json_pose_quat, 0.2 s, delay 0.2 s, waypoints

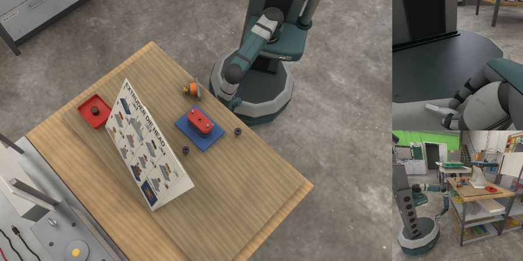R 233 -97 274, -53 -32 -78, -53 85 1, 4, tips 16 32 124, 16 57 125, 7 44 68. Base. Camera 1273 -66 2137, -38 -9 -92, -27 96 1
{"arm": {"position": [0.233, -0.097, 0.274], "rotation": [0.319, 0.260, -0.907, 0.087], "gripper": 0.004, "thumb": [0.016, 0.032, 0.124], "index": [0.016, 0.057, 0.125], "middle": [0.007, 0.044, 0.068]}, "base": [0.000, 0.000, 0.000]}

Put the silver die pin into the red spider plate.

{"arm": {"position": [0.248, -0.093, 0.273], "rotation": [0.359, 0.250, -0.894, 0.098], "gripper": 0.000, "thumb": [0.016, 0.037, 0.123], "index": [0.016, 0.053, 0.123], "middle": [0.007, 0.044, 0.066]}}
